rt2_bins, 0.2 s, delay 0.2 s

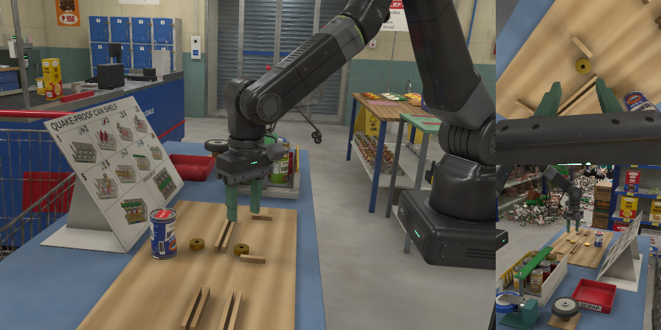R 560 190 101, 0 0 -100, 67 75 0, 51. Base. Camera 487 913 419, 9 -95 -29, -99 -11 4

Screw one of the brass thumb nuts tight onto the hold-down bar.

0 127 128 126 128 128 128 138 128 128 128
